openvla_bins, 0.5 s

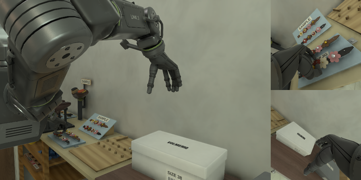R 76 -2 619, -3 99 13, 73 -7 68, 81, tips 13 -10 103, 18 89 104, 3 90 105, -11 90 102, -24 88 86. L -461 272 1271, -2 99 13, -61 9 -79, 7, tips 15 -25 91, 15 -52 92, 6 -37 57, -8 -35 50, -18 -34 46. Base. Camera 494, 2 -99 -13

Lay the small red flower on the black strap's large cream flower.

128 128 128 128 128 128 255 128 128 128 128 128 128 128 128 128 128 128 128 128 128 128 133 141 125 117 106 110 12 128 128 128 128 128 128 128 128 128 128 128 128 128 128 128 128 128 128
